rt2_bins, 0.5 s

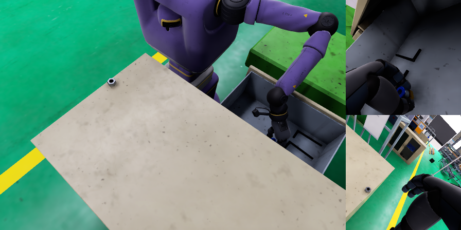R 408 -38 1303, 0 0 -100, 100 0 0, 83, tips 17 -11 104, 26 92 107, 7 92 107. L 272 657 852, -1 0 -100, -42 -91 0, 14, tips 17 -24 106, 26 -54 106, 7 -54 106. Camera 838 630 1742, -38 -34 -86, -67 74 0

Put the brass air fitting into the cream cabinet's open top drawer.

0 128 128 128 128 128 128 0 128 128 128 128 128 128 128 128 128 128 128 119 128 128 128 255 128 130 129 128 126 129 128 128 128
